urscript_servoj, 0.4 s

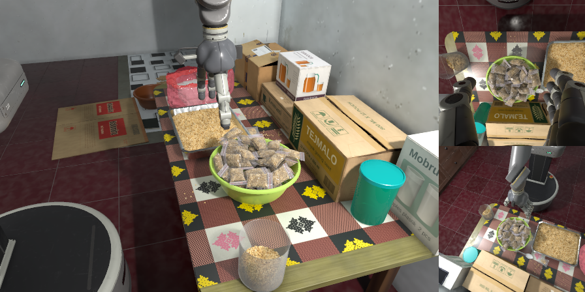R joints 1 35 5 100 -18 51 -93, 628 30 308, 3 -1 -100, 5 100 -1, 150, tips 0 -88 176, 30 85 179, 0 85 179, -30 85 179. Torso joints 554. Camera 435 -708 689, 21 80 -56, 97 -26 0
servoj([0.0100, 0.6141, 0.0866, 1.7413, -0.3201, 0.8906, -1.6319])
rq_move(4)
set_thumb([0.000, -0.088, 0.176])
set_index([0.030, 0.085, 0.179])
set_middle([0.000, 0.085, 0.179])
set_ring([-0.030, 0.085, 0.179])
set_torso([0.554])

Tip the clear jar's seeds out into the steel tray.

servoj([-0.0298, 0.5240, -0.0397, 1.9447, -0.1952, 0.5340, -1.2152])
rq_move(18)
set_thumb([0.000, -0.079, 0.179])
set_index([0.030, 0.082, 0.180])
set_middle([0.000, 0.082, 0.180])
set_ring([-0.030, 0.082, 0.180])
